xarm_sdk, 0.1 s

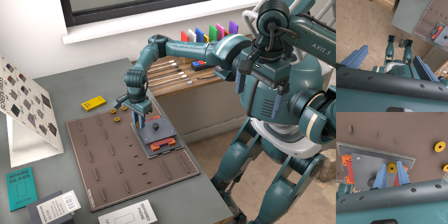R 436 -294 66, 0 0 -100, 25 -97 0, 24. L 347 177 436, 0 0 -100, 0 -100 0, 110. Base. Camera 879 600 936, -42 -65 -64, -83 55 -2
right.set_servo_cartesian([435.5, -294.3, 65.6, 179.9, -0.2, 14.6])
right.set_gripper_position(182)
left.set_servo_cartesian([347.2, 177.0, 436.1, 179.9, 0.0, 0.1])
left.set_gripper_position(850)
base.move(0.0, 0.0, 0.0)

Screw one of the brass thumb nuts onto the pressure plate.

right.set_servo_cartesian([436.4, -294.8, 65.6, 179.9, -0.2, -13.9])
right.set_gripper_position(158)
left.set_servo_cartesian([347.6, 176.9, 436.0, 180.0, 0.0, 0.1])
base.move(0.1, 0.0, 0.0)
